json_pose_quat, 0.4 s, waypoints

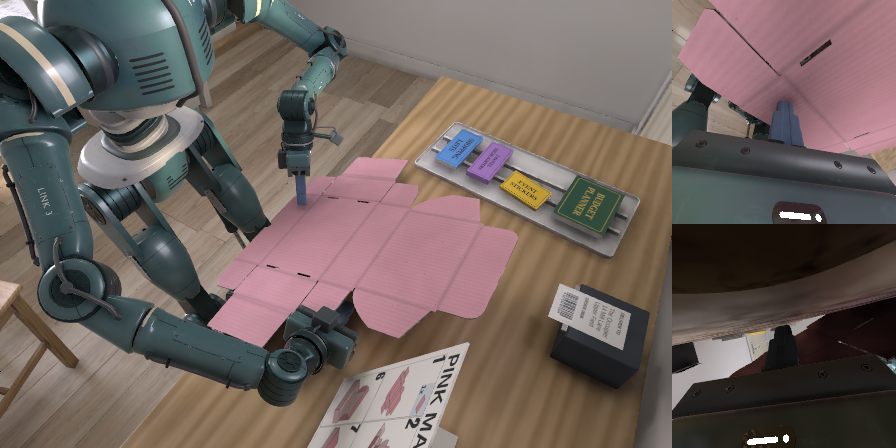R 542 -119 21, -2 91 -42, -100 -2 0, 0. L 301 91 -7, 21 -30 -93, 52 -77 37, 0. Base. Camera 753 -505 744, -34 57 -75, 85 52 0
{"right": {"position": [0.542, -0.119, 0.021], "rotation": [0.377, -0.603, 0.589, 0.384], "gripper": 0.000}, "left": {"position": [0.301, 0.091, -0.007], "rotation": [0.179, 0.939, 0.286, 0.060], "gripper": 0.000}, "base": [0.000, 0.000, 0.000]}

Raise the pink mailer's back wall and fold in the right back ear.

{"right": {"rotation": [0.378, -0.603, 0.589, 0.384]}, "left": {"position": [0.303, 0.086, 0.030], "gripper": 0.012}}
